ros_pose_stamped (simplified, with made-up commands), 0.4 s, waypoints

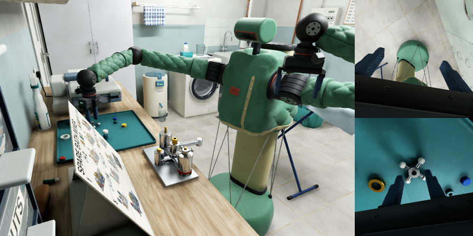R 830 -420 907, 0 0 -100, -88 -48 0, 42. L 416 361 1157, -1 0 -100, 50 -86 0, 110. Base. Camera 1227 622 1384, -63 -66 -41, -73 68 2
right_pose: {position: {x: 0.8302, y: -0.4204, z: 0.9074}, orientation: {x: -0.859, y: 0.512, z: 0.001, w: 0.001}}
right_gripper: {position: 0.0419}
left_pose: {position: {x: 0.4160, y: 0.3606, z: 1.1571}, orientation: {x: -0.966, y: -0.260, z: 0.003, w: 0.000}}
left_gripper: {position: 0.1100}
base: {forward: 0.0000, left: 0.0000, turn_left: 0.000}

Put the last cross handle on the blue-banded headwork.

right_pose: {position: {x: 0.8306, y: -0.4204, z: 0.8786}, orientation: {x: -0.859, y: 0.512, z: 0.001, w: 0.001}}
